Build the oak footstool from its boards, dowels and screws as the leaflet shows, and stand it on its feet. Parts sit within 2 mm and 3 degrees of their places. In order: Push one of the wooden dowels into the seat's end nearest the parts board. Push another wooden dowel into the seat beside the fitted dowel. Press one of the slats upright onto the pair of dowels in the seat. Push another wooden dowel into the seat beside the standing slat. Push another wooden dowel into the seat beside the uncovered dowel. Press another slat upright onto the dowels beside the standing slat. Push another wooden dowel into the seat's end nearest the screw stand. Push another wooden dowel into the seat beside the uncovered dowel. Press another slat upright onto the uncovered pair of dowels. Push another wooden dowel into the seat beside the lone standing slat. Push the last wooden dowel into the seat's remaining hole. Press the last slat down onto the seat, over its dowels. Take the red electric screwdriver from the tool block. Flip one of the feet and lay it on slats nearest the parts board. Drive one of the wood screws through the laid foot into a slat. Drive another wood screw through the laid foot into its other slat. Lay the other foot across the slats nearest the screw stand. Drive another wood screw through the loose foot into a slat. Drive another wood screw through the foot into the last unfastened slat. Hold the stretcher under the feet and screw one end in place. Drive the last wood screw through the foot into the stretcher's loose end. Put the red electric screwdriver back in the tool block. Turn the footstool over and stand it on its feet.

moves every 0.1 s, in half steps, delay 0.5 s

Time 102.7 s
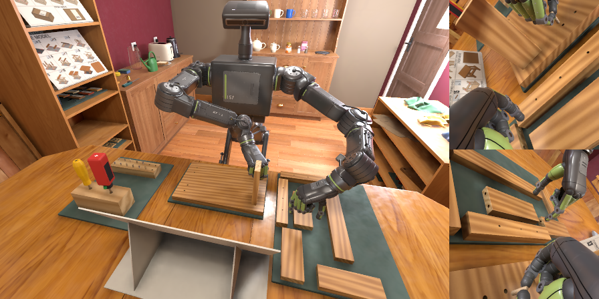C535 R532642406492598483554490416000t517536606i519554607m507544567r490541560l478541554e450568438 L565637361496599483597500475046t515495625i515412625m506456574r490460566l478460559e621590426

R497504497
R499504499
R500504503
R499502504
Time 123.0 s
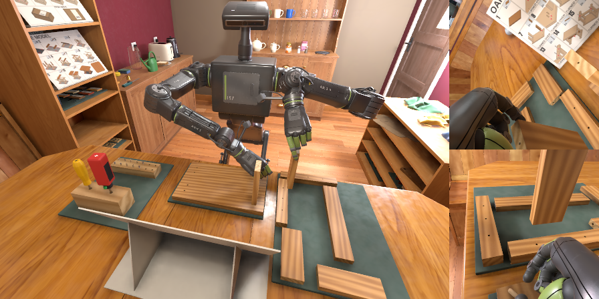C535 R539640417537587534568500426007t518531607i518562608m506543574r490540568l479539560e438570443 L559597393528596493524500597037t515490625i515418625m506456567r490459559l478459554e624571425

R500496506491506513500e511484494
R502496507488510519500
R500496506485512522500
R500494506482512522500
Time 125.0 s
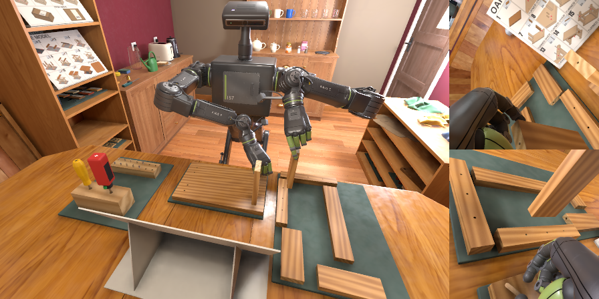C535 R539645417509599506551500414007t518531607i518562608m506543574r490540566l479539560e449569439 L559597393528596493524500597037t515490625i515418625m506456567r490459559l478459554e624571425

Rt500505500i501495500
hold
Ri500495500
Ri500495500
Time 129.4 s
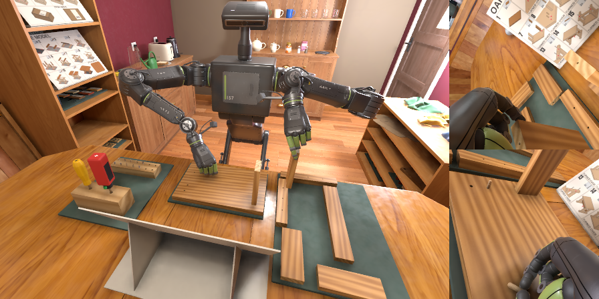C535 R486648422509599505551500414000t518536606i519552608m506545564r490542557l478541552e407563467 L559597393528596493524500597037t515490625i515418625m506456567r490459559l478459554e625571425

Rt500499500i500501500
Rt500497500i500503500
Rt500495500i500505500
Rt500495500i499509500m500499504r500498502l500500502
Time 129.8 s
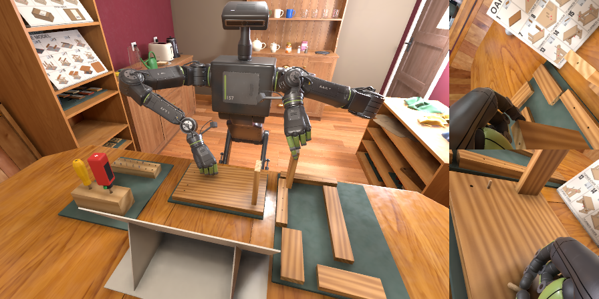C535 R486648422509599505551500414000t518536606i519552608m506545564r490542557l478541552e407563467 L559597393528596493524500597037t515490625i515418625m506456567r490459559l478459554e625571425

Rt500498500m500500506r500499504l500500503
Rm500500506l500499503
Rm500500506r500500502
R499492501501500499500r500500502l500500502
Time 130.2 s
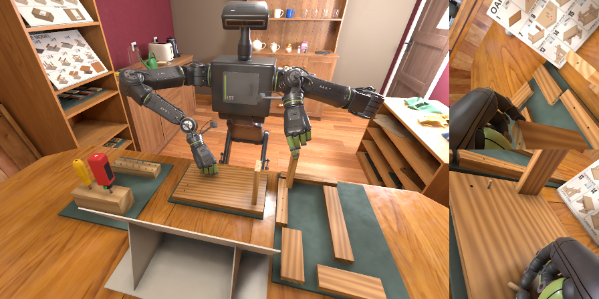C535 R486648422509599505551500414000t518534606i519554608m507545564r490542557l478541552e407563467 L559597393528596493524500597037t515490625i515418625m506456567r490459559l478459554e625571425

R500486503501500496500l500500502
R500486503504500493500m500500501r500500502
R499490501508500488500r500500502l500500502
R499492501509500484500
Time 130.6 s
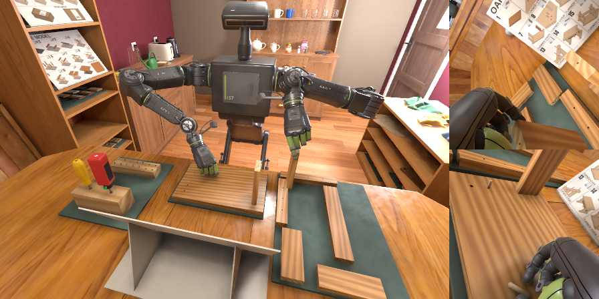C535 R486648422509599505551500414007t518531606i518562608m507544570r490541561l478540555e407563467 L559597393528596493524500597037t515490625i515418625m506456567r490459559l478459554e625571425

R499494501509500484500r500500502l501500501e497492506
R499494501509500484500r500499502l501499501
R499492501509500484500e500488503
R502492504509500484500
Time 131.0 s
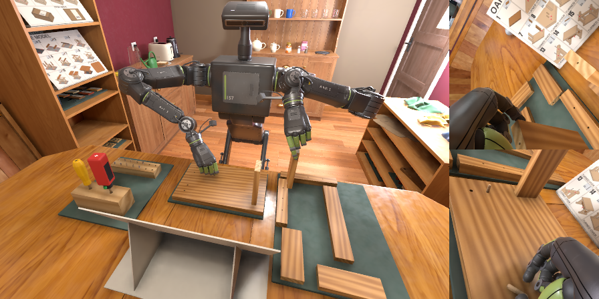C535 R487646422513599508551500414006t518532606i518562608m507544574r490541563l478540558e407561468 L559597393528596493524500597037t515490625i515418625m506456567r490459559l478459554e625571425

R500494503508500486500e510476493
R501494496507502487500e496514504
R500494497508502486500e473562529
R496494504509500484500
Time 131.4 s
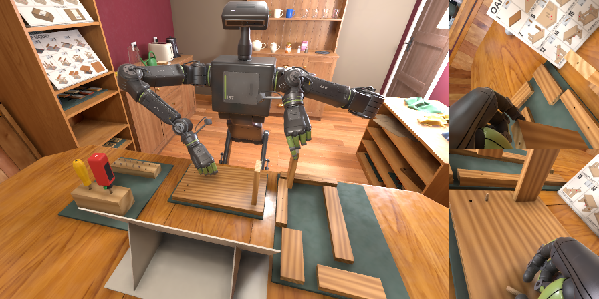C535 R487645422525596515551500414006t518532606i518562608m507544574r491540566l479539559e406558469 L559597393528596493524500597037t515490625i515418625m506456567r490459559l478459554e625571425

R495492506508498486500
R499494501504500490500 L500496503
R501498501501500496500
R501498501
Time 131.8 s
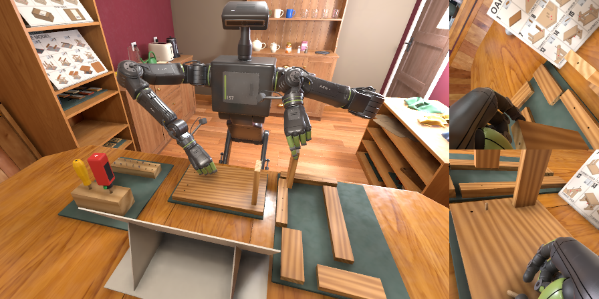C535 R487643422535591521550500413006t518532606i518562608m507544574r490540566l479539560e404562472 L559597393528596493524500597037t515490625i515418625m506456567r490459559l478459554e624571425

hold
hold
R497508506500502500500
R496518510499504501500
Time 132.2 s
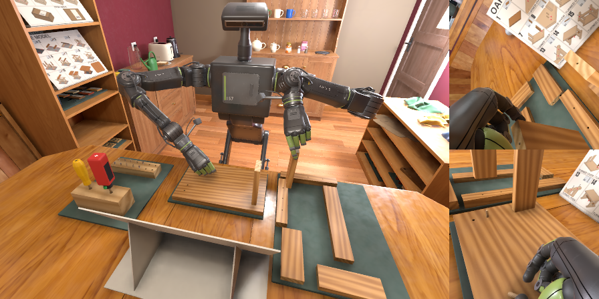C535 R487642423543587525550500414006t518532606i518562608m507544574r490540566l479539560e401568476 L558597393528596493524500597037t515490625i515418625m506456567r490459559l478459554e624571425

R497522509
R500518503
hold
R500502500
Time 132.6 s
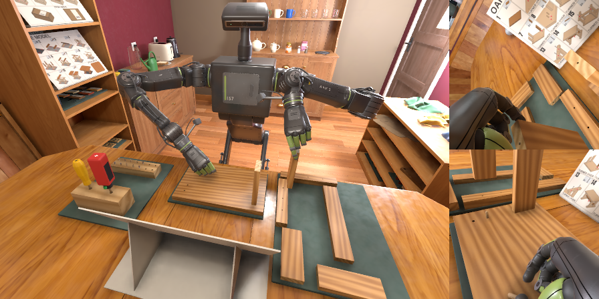C535 R487643423543586525551500414006t518532606i518562608m507544574r490540566l479539560e401568476 L559597393528596493524500597037t515490625i515418625m506456567r490459559l478459554e624571425

hold
R500498503
hold
hold
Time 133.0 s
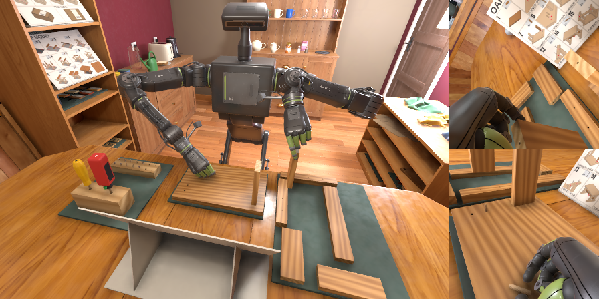C535 R487647424543587524549500413006t518532606i518562608m507544574r490540566l479539560e402570475 L559597393528596493524500597037t515490625i515418625m506456567r490459559l478459554e624571425

Rt500505500i500495500
hold
Ri500495500
Ri501495500
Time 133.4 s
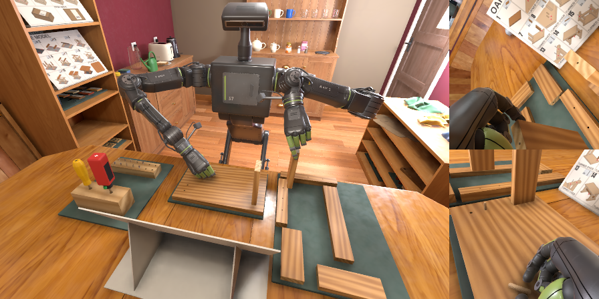C535 R486647424543587524549500413006t518532606i518562608m507544574r490540566l479539560e402570475 L559597393528596493524500597037t515490625i515418625m506456567r490459559l478459554e624571425

Rt500501500i501495500
Rt500499500i501495500
Rt500499499i500498499
Rt500503498i500496498m500500498r500500498l500500498
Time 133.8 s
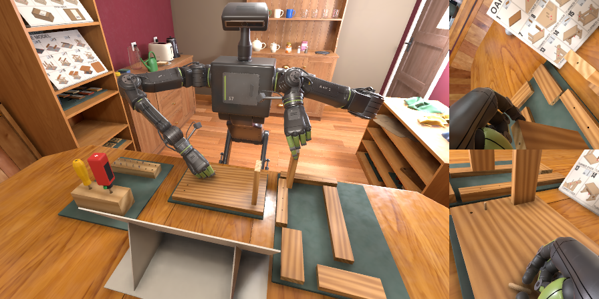C535 R486647424543587524549500413000t518536606i518558608m507544574r490540566l479539560e402570475 L559597393528596493524500597037t515490625i515418625m506456567r490459559l478459554e624571425

R500496503m500500497r500500497
R500492503m500500497l501500497
R500486503t500503499i500498499m500500497r500500497
R501478501m500500497r500500497l501501497
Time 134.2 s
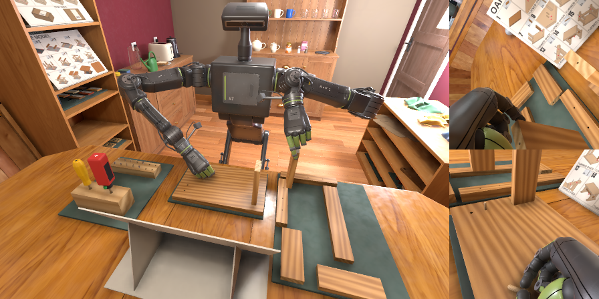C535 R486647424543587524549500413000t518536606i519553608m507544574r490540566l479539560e402570475 L559597393528596493524500597037t515490625i515418625m506456567r490459559l478459554e624571425

R501472501i500498499m500500497
R500470503m500500497r499500497l500500498
R500474503t501503499m500500497r499501498l500500498
R500484500t500502500l500501498
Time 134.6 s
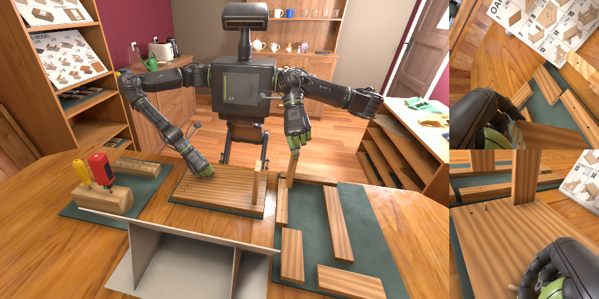C535 R486647424543587524549500413000t518538605i519550607m507544571r491540563l479539557e401569476 L559597393528596493524500597037t515490625i515418625m506456567r490459559l478459554e624571425

Rt500501500i500499500r500502499l500501499
Rm500500501r500501500l500500501
R500498503m500500502r500501501
Rt500502500i500498499
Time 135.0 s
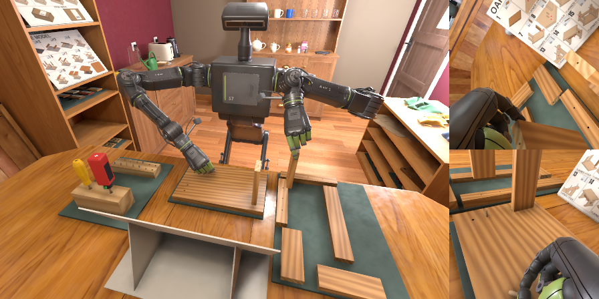C535 R486641424543587524549500413000t517539605i519550607m507544567r490540560l479540554e401566477 L559597393528596493524500597037t515490625i515418625m506456567r490459559l478459554e624571425

Rt500501500i500500499m499500502r500500502l501500501
Rt500497500i499505500m499499503l501499502
Rt500494501i498510501m500498504r500500502l500499504
Rt500493501i498511501m500499504r500500502l500499504
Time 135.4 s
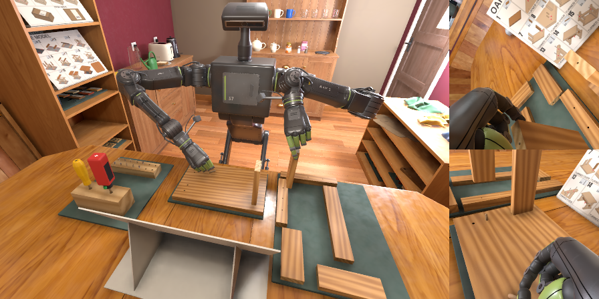C535 R486640424543587524549500413000t517539606i519551607m507544566r490542559l478540554e401566477 L559597393528596493524500597037t515490625i515418625m506456567r490459559l478459554e624571425

Ri499507500r500500502l500500504
Rm500501502r500500502l500500502
Rm500501502r500500502
hold
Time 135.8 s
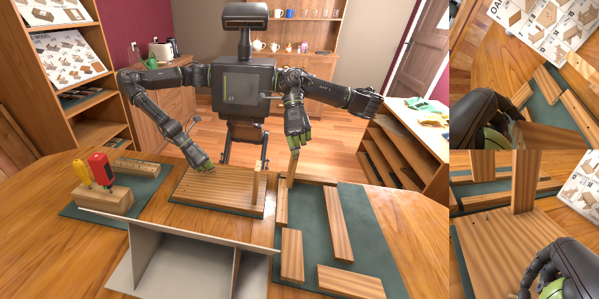C535 R486640424543587524549500413000t517536606i519556608m506543570r490541561l479539556e401566477 L559597393528596493524500597037t515490625i515418625m506456567r490459559l478459554e624571425

R501504501r500499501
R500514500r500499501
R500514500501500499500r500499501
hold
R500500503r500500501
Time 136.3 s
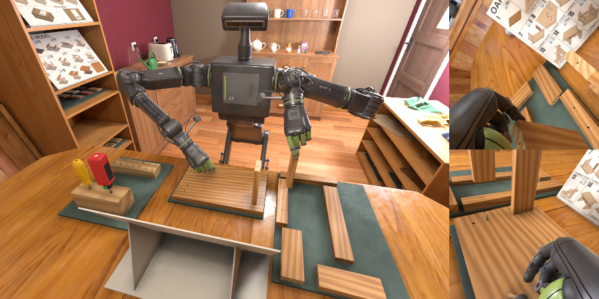C535 R486640424543587524549500413006t517531607i518563608m506543573r490541564l478539560e401566477 L559597393528596493524500597037t515490625i515418625m506456567r490459559l478459554e624571425

hold
hold
R500506503
R499516504499500501500
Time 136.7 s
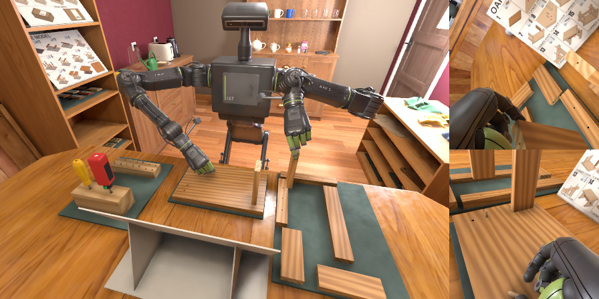C535 R487642423544586525549500413007t517531607i518563608m506543574r490540565l478539560e401568477 L559597393528596493524500597037t515490625i515418625m506456567r490459559l478459554e624571425

R499522504
R500518503
R500512503
hold
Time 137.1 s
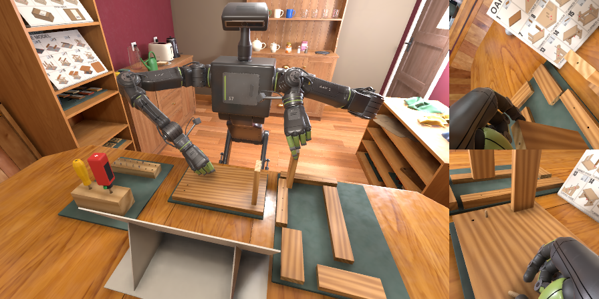C535 R487643424544586525549500413007t517531607i518563608m506543574r490540566l478539560e401568477 L559597393528596493524500597037t515490625i515418625m506456567r490459559l478459554e624571425

hold
Rt500501499i500499500
Rt500505499i500495500
Rt500505500
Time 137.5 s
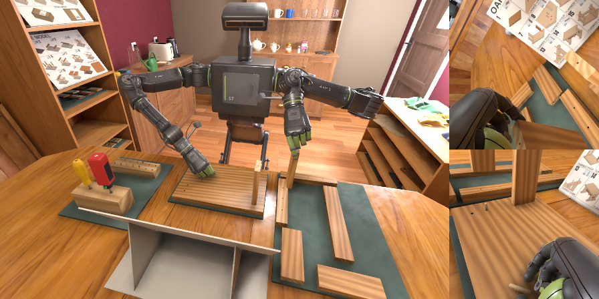C535 R486647424543587525549500413007t517531607i518563608m506543574r490540566l478539560e401570476 L559597393528596493524500597037t515490625i515418625m506456567r490459559l478459554e624571425

Ri500495500
Ri500495500
Rt500501500i500495500
Rt501496500i501495500
Rt500499499i500498499
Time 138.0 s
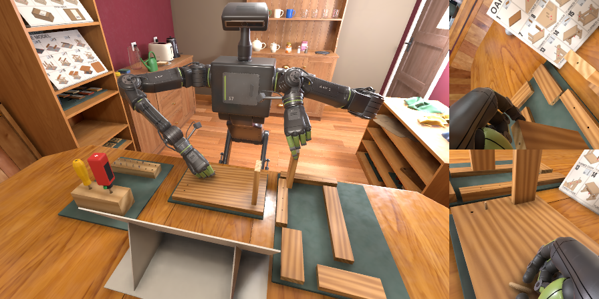C535 R486648424543587525549500413001t517535606i518559608m506543574r490540566l478539560e401570476 L559597393528596493524500597037t515490625i515418625m506456567r490459559l478459554e624571425

Rt501503498i501497498m500500498r500500498l501500498
R501494501t500504500i500498500m500500501r499500500l501500500
R501490501t500504501r500500501
R500484503t500504501r500500501l500500501
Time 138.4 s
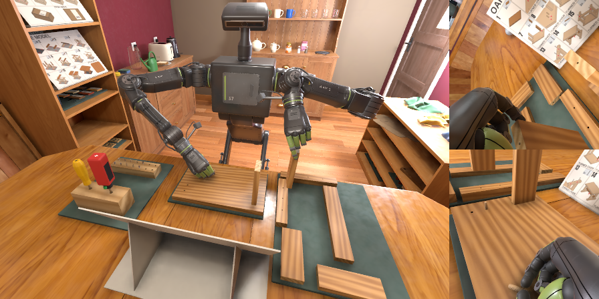C535 R486648424543587524549500413000t517536607i519554608m506543574r490540566l478539560e401570476 L559597393528596493524500597037t515490625i515418625m506456567r490459559l478459554e624571425

R499478501t500504500
R499472501t500501499i501498499m500501500
R500468503t500502498i501496498m500501498r500500498l500500499
R500476503m500500497r500500497l500500497e497480503
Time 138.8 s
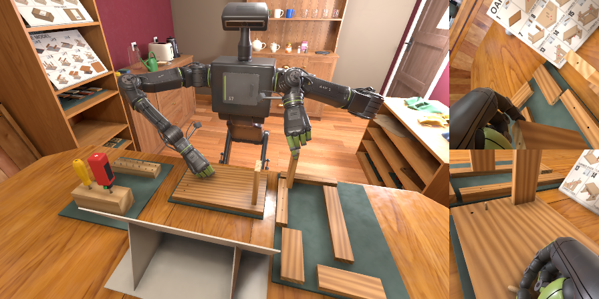C535 R487647424543587524549500413000t518538606i519552608m506543574r490540566l479539559e401570476 L559597393528596493524500597037t515490625i515418625m506456567r490459559l478459554e624571425

R501490501i500497498m500500497r500500497e501490499
Rm500500497r500500497l501501498
R502500504m500500497r500501498l501501498
L500492503500500500500
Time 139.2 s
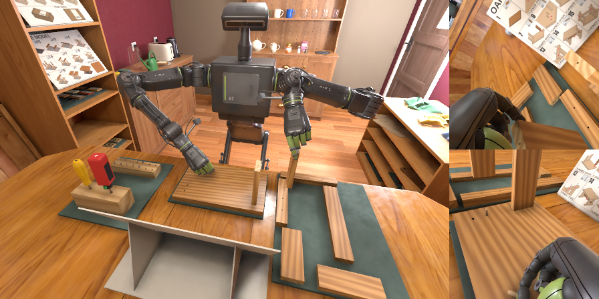C535 R486641424543587524549500413000t518540606i520551608m506544574r490540566l479539559e400567478 L559597393528596493524500597037t515490625i515418625m506456567r490459559l478459554e624571425

Rt500501499i500500499
Rt500497500i499505500m500500502r500500502l500500502
Rt500492501i499511500m500499504l500499504
Rt500492502i498511500
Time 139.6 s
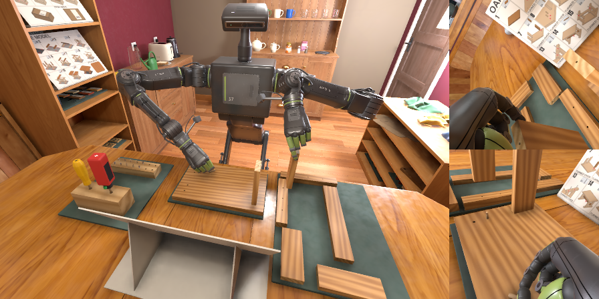C535 R486640424543587524549500413000t518539606i519551608m507544570r490541562l479540556e400566477 L559597393528596493524500597037t515490625i515418625m506456567r490459559l478459554e624571425

Rt500495500i499507500m500500502r500500502
Rm500501502
R499504501r500500502
R500514500r500499501
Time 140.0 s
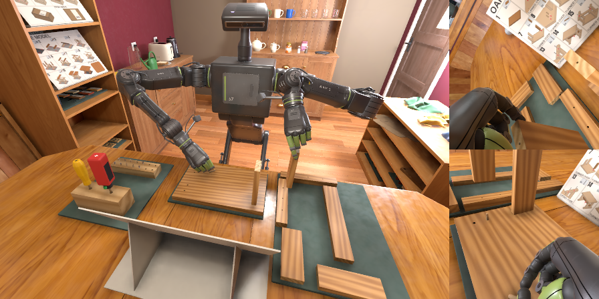C535 R486640424543587524549500413000t517536606i519556608m507543571r490541563l479540557e400566477 L559597393528596493524500597037t515490625i515418625m506456567r490459559l478459554e624571425

R500514500
hold
hold
R500498503
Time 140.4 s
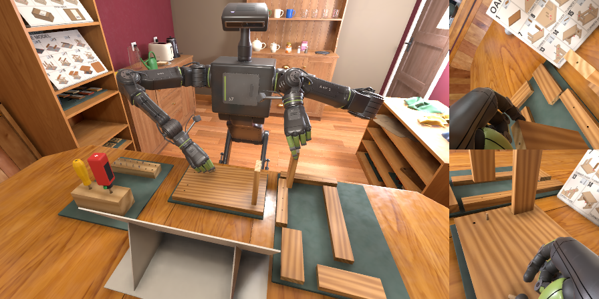C535 R486640424543587524549500413007t517532606i518563608m507543574r490541565l479539559e400566477 L559597393528596493524500597037t515490625i515418625m506456567r490458559l478459554e624571425

R500510506501502499500
R500520506
R499520504
R500516503499500499500
R499508501
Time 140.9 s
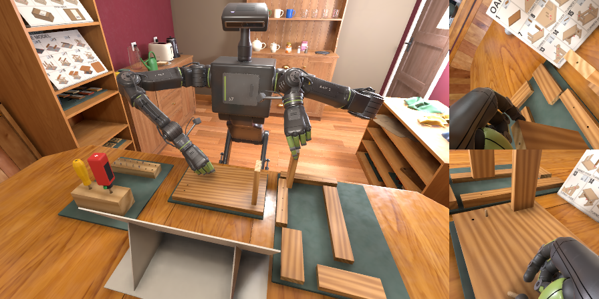C535 R486643424543587525549500413007t517532606i518563608m507544574r490540566l479539559e401568477 L559597393528596493524500597037t515490625i515418625m506456567r490459559l478459554e624571425

hold
hold
R501498501
Rt500505500i500496500
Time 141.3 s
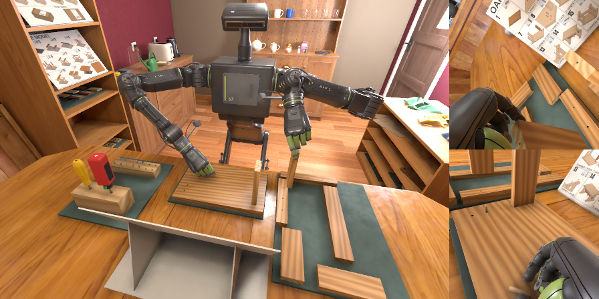C535 R486646424544586525549500413007t517532606i518563608m507544574r490540566l479539559e401570476 L559597393528596493524500597037t515490625i515418625m506456567r490458559l478459554e624571425

hold
Ri500496500
Ri500496500
Ri500496500
Rt500501500i500496500
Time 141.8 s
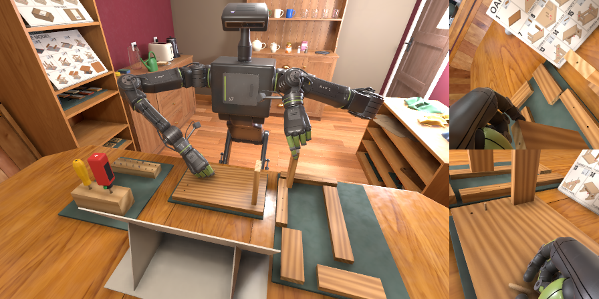C535 R486647424544586524549500413006t517532606i518563608m507544574r490540566l479539559e401571477 L559597393528596493524500597037t515490625i515418625m506456567r490459559l478459554e624571425

Rt500496500i500496500
Rt500496500i500496500
Rt500501499i500499499m499500499
Rt500504500i500498499m499500500
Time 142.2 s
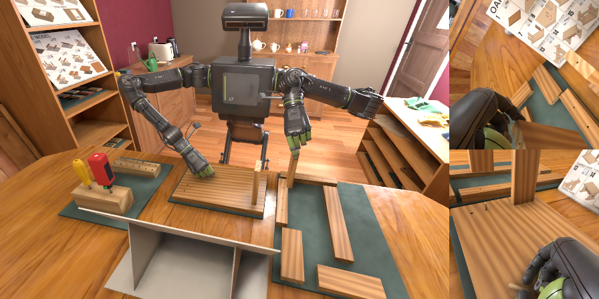C535 R486647424544586524549500413000t517537606i518558608m507544574r490540566l479539559e401571477 L559597393528596493524500597037t515490625i515418625m506456567r490459559l478459554e624571425

hold
Rt500504500
Rt500500499
R500492503t500501499i500499499m500500498r500501498l500500499
